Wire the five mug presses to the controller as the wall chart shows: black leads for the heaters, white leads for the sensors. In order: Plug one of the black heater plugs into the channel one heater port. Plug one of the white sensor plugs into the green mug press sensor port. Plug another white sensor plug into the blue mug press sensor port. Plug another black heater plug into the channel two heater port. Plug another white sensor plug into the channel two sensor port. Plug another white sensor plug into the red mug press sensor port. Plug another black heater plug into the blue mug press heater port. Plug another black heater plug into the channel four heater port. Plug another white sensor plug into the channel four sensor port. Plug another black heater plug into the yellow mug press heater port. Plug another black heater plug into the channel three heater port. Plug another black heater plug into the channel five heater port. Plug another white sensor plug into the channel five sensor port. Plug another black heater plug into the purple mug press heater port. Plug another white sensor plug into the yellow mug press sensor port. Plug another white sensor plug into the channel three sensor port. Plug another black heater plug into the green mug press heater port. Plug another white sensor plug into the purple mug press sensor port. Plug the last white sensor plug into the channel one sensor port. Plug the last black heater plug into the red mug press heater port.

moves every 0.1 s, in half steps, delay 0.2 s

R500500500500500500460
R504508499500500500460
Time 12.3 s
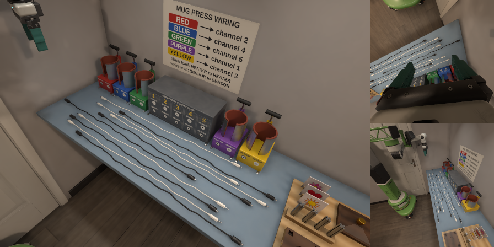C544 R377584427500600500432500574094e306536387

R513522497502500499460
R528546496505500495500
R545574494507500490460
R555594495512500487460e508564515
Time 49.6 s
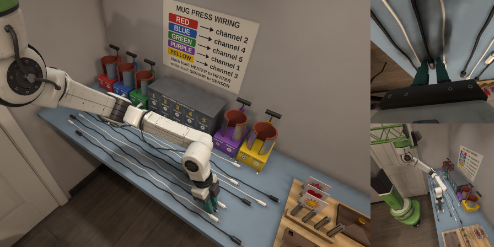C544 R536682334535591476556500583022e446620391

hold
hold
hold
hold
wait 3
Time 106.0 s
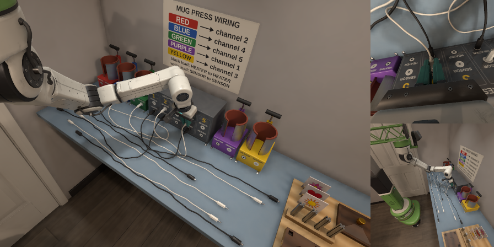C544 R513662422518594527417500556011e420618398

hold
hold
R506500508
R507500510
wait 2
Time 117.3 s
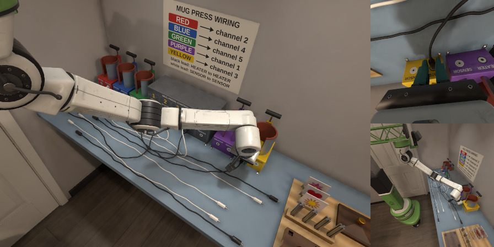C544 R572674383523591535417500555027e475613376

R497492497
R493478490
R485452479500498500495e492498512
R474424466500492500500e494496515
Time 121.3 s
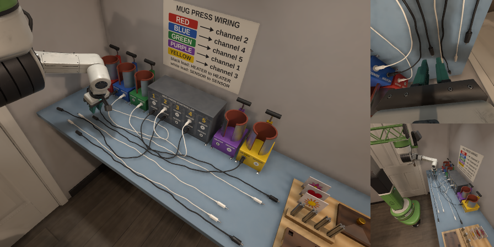C544 R404665440466591525442500419022e354583391

R492524508500498500500
R484542512
R482554514500498500500
R485556508e511524497
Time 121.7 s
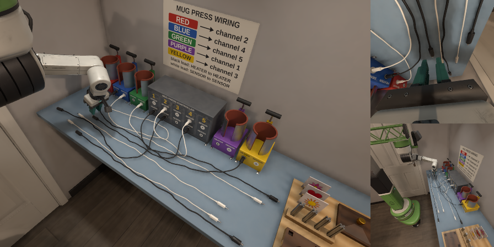C544 R402670441466591524442500418022e355585390

R493548504
R498534501
R500522500
R500510500
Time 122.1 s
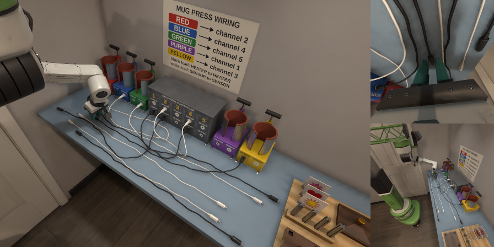C544 R400681443465591524443500418022e357590390

hold
hold
R500500500500500500478
hold
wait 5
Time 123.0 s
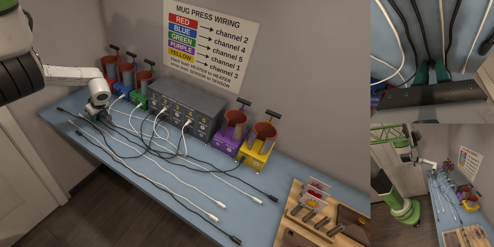C544 R400682443465591524443500418022e357591389

hold
hold
hold
R507484496
R515466492
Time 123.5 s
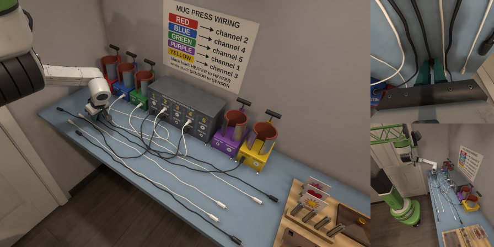C544 R400682443465591524443500418014e357591389

R529444487500508500500e494470513
R544428483500518500500e496460520
R570426480500530500500e508460531
R591432480500540500500
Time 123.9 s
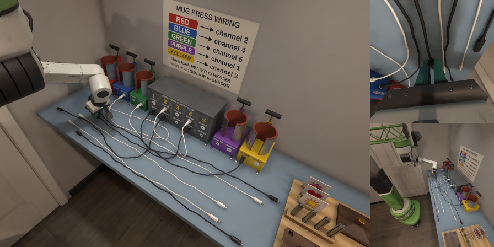C544 R404673441467591526439500420014e356586392

R605444482500548500500
R613454482500552500500e549474553
R620468480500558500500
R622476478500562500500
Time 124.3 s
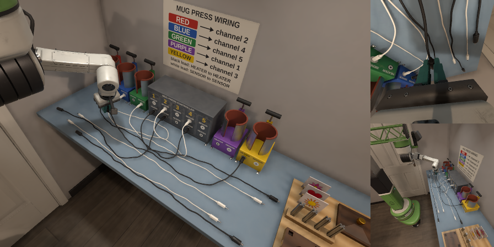C544 R424660437476591535418500443014e363579401

R621486476500562500500e568492546
R620494474500562500500e570490545
R620502472500562500500e573492542
R621502470500560500500e577498536
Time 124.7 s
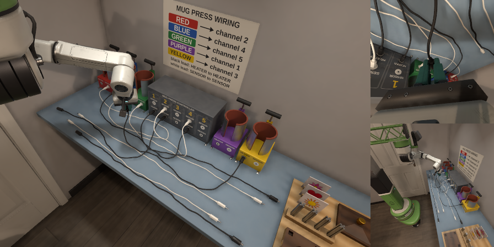C544 R450655432493591542401500484014e377577412

R623502468501558498500e582496534
R621504470499554498500e586496528
R605512475498544499500e578504520
R584524482500534500500e563512512
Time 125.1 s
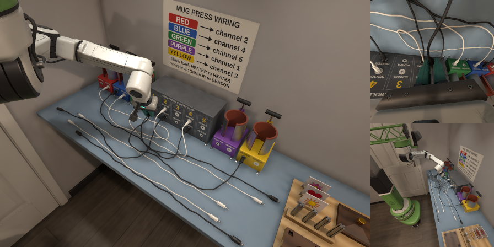C544 R477656426512591541404500528014e395576420

R556546493501526498500e543522502
R532566505501522498500e523530494
R517570513501514498500e513532491
R512560516500508500500
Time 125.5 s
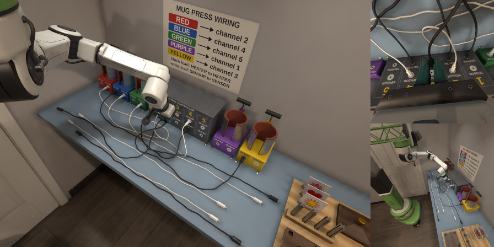C544 R492664423521591537414500551014e406580420

R514536518
R513514520
R506502514
hold
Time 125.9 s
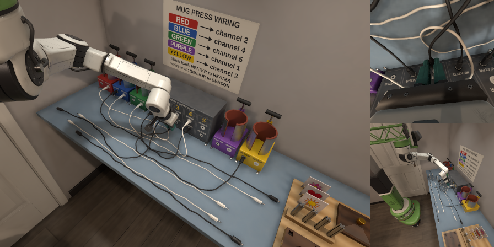C544 R496674427523591535417500556014e409584419

hold
hold
R503500505
R504500509
R506500510
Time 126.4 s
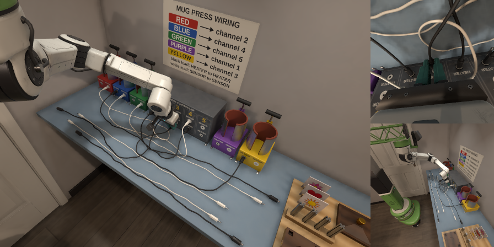C544 R496674428523591535417500555014e409584419

R507498510
R509498511
R508500515
R510500517
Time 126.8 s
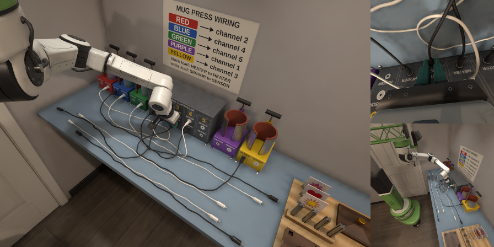C544 R498674430523591535417500555014e410584420

R512500518
R512500518
hold
hold
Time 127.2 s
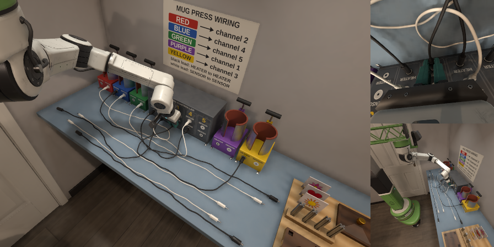C544 R499674432522591534417500555014e411584420

R503500505
R498500499e496498501
R499500498e498496501
hold
hold
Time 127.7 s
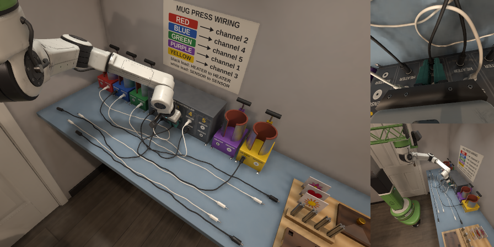C544 R499675432523591535417500555014e411584420

hold
R499500498500500500513
hold
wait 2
R500498500
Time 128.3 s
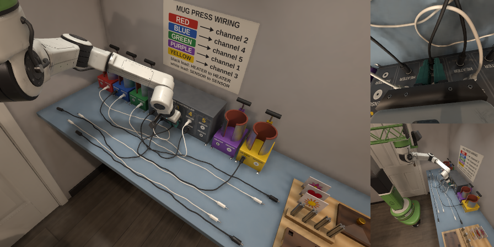C544 R498675431523591535417500556020e411584420

hold
R497490497
R493476490
R487452480500504500495
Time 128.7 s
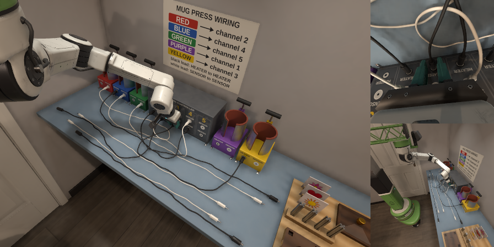C544 R498674431523591535417500555027e411584420

R479426465500512500500e468450512
R484418446500518500500e473444513
R502434426500524500500e495458511
R526460408500532500500e525482507
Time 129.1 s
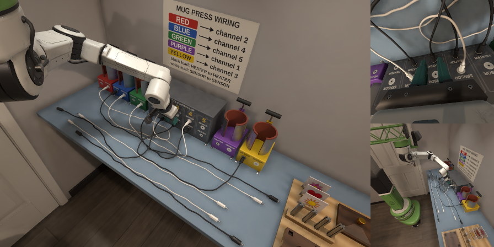C544 R495660424526590534421500562022e405575422

R544482394499538502500e552498506
R558496383498542501500e571506506
R560500382498546499500e579508501
R558500381500550500500e582508498
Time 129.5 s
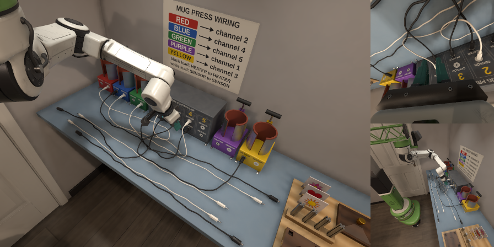C544 R503655402534591525440500580022e415573423

R556500381500554500500e587504493
R556500381500554500500e592500491
R556500383500554500500e596498485
R556500381500554500500e600498478
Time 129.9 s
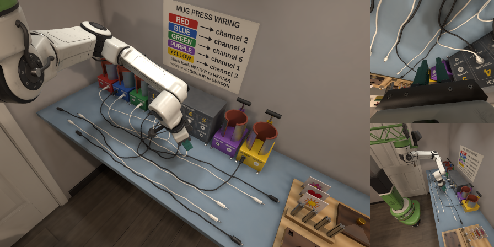C544 R516655377541591511475500597022e433574422

R556498381500554500500e599498472
R554500382498552499500e600500462
R554504382498548499500e600500455
R554506382498546499500e598504447
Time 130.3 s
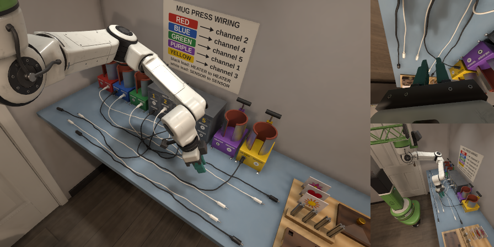C544 R528655351541591494515500599022e455574416

R554508382500542500500e594510439
R552512388500536500500e590510432
R550514389498530499500e583512428
R545518407499522498500
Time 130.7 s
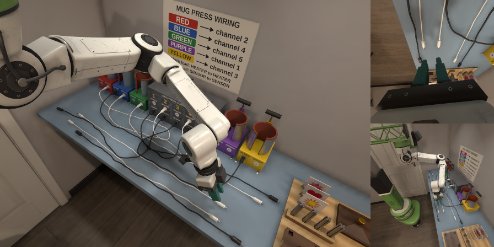C544 R540657326537591482544500590022e476575403

R538524432501514498500
R530526459500506500500
R524528474
R516520486
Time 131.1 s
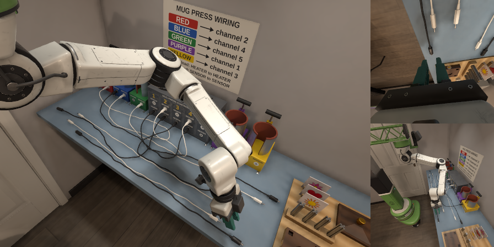C544 R548662311535591477555500584022e487580391

R505510495
hold
hold
hold
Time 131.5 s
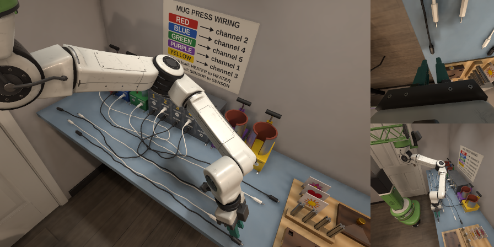C544 R550665309535591477555500584022e489582388

R504510499500502500500
R507526496e506508487
R510544493
R512554493500502500500
R510554494
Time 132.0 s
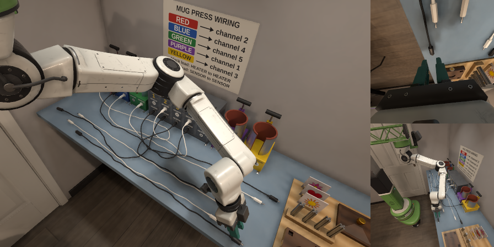C544 R551669308535591477555500583022e489584385

R505546497
R502534501
R499524502
R500510500
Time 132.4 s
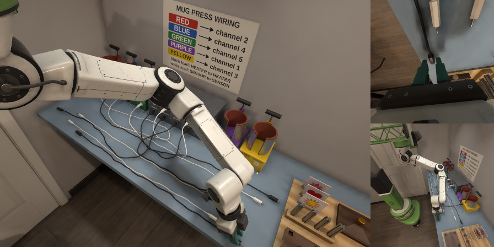C544 R553680308535591476556500583022e489591382

hold
hold
R500500500500500500478
hold
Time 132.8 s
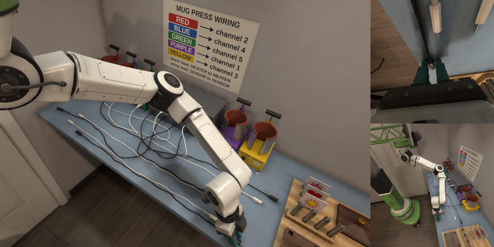C544 R553682308535591476556500583022e489592381

hold
hold
hold
hold
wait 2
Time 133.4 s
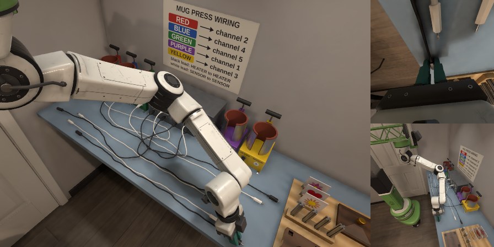C544 R553682308535591476556500583014e489592381

R493484502e502484509
R487464509e498474522
R480440526500490500500e488464542
R473428544500480500500e475460557
R471428573500470500500e462458568
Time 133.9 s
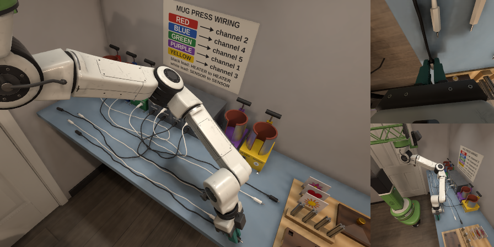C544 R551675310536591477554500584014e488587386

R471438596500462500500
R472448613500452500500
R473458619502446501500
R472468623501442502500e432486556
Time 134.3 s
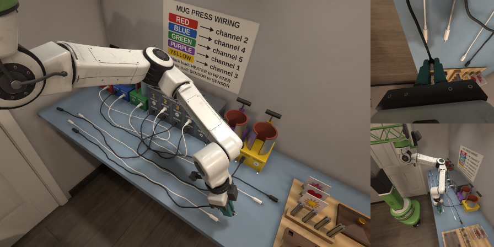C544 R544661329541590487529500596014e477580401

R469476626499438502500e432488549
R467482626500436500500e430496543
R463490625502436501500e430504536
R461498624502436501500e431506530
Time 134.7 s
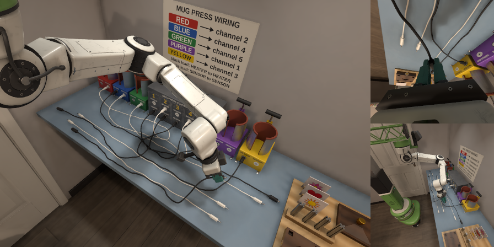C544 R538656356542591506484501599014e461578412

R458504625500438500500e430508526
R456504625500442500500e431506522
R458504621502446501500e437506518
R463510608502454501500e449504513
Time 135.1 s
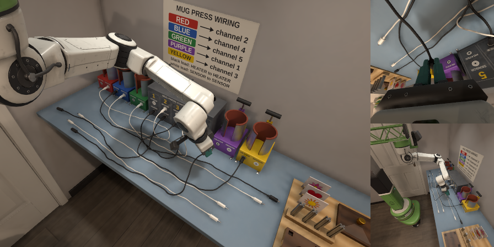C544 R529656383535591524442501582014e446579418

R471522589500464500500e461510506
R485546562500472500500e481526495
R495566538500476500500e500540485
R506570524500484500500e511540482
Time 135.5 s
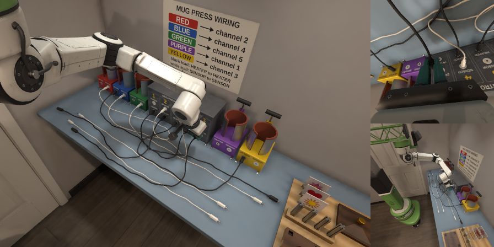C544 R522661402526591533421500562014e437582419

R509562519500492500500
R514538518
R514516518
R511502513
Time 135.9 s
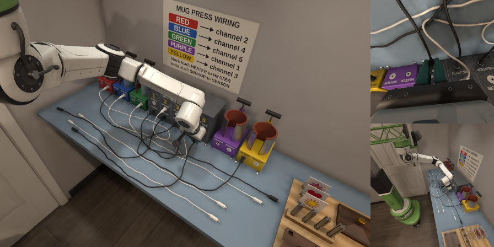C544 R524674407523591535417500555014e439590416

hold
R500498500
hold
hold
R503498503
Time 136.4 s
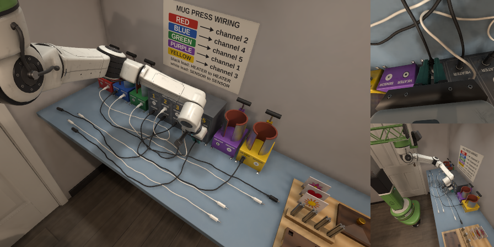C544 R525674409523591535417500555014e440590416

R506498508
R507500510
R507500510
R509498511
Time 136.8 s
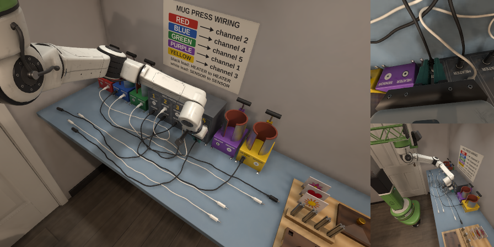C544 R526674410523591535417500555014e440590416

R511500513
R512500518
R514500518
hold
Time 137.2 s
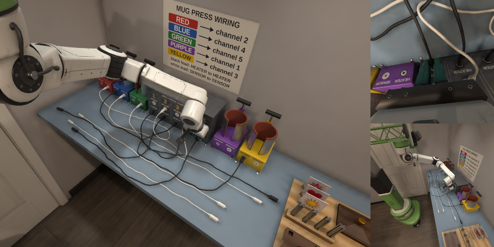C544 R527674411522591534416500555014e441589415

hold
R503500505e501494502
R501500498
R499500498
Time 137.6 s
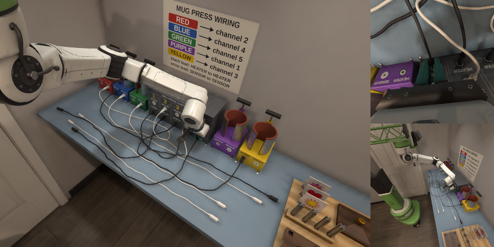C544 R528674412523591534417500555014e441589416

hold
hold
R499498498500500500513
hold
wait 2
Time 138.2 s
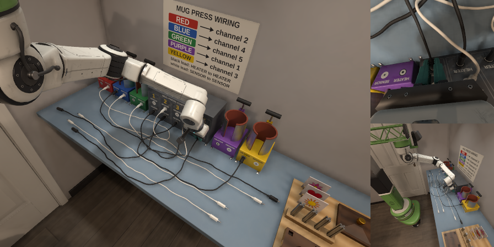C544 R528674412523591535417500555014e441589416

hold
hold
R499492498
R494480490
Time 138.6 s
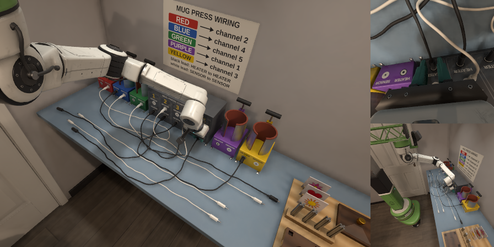C544 R527674412523591535417500555027e441589416

R487456480500506500493
R480430467500516500500e479458521
R488420455499526502500e485448523
R506432441499536502500e504456514
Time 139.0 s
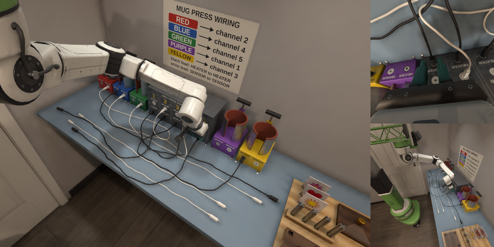C544 R525665407525591534420500560027e438584418

R534454431497544503500e527464506
R559478423497552503500e552478494
R572494423497558503500e565488485
R574500423498560501500e564494481
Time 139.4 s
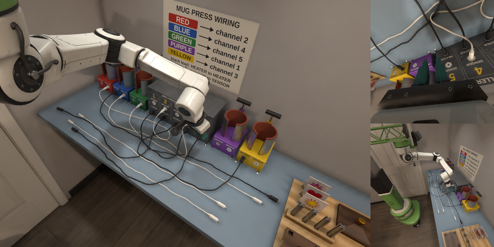C544 R531655394533592523442500582020e443576420

R571500425499560502500e564490479
R569500426499560502500
R569502426499562504500
R569504426499562504500
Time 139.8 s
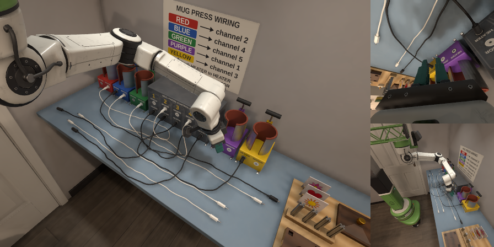C544 R546655377537593507483500599020e458575415

R570506422499560502500e571508456
R575508419499560502500e576512445
R577510418501554502500e577520432
R575512419502546501500e575522426
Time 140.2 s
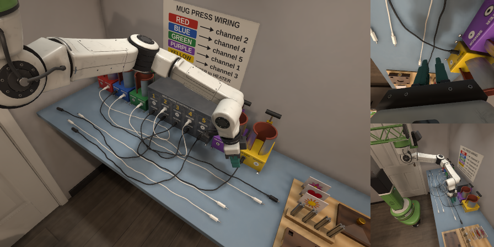C544 R562657361534594490528500596020e473577405

R563520431500534500500e561522430
R549526451500520500500
R534530468
R522528479501502498500
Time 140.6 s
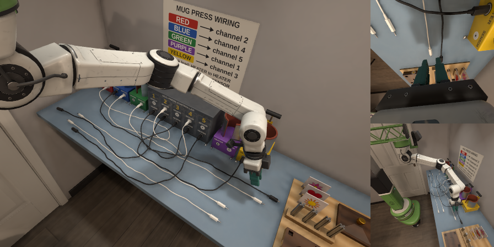C544 R576661346529594482552501586020e487581390

R512522489
R505510497
hold
hold
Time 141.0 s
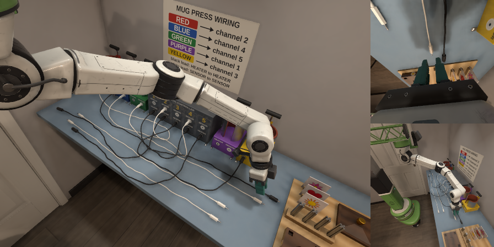C544 R579665344529594482553500585020e490584385

R502512499
R502526499500502500500
R504544495500504500500
R505554495500504500500
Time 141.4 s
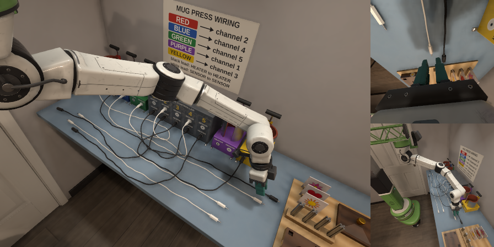C544 R580668343529594482553500585020e490586383

R503556497
R502546499
R502532501
R500522500
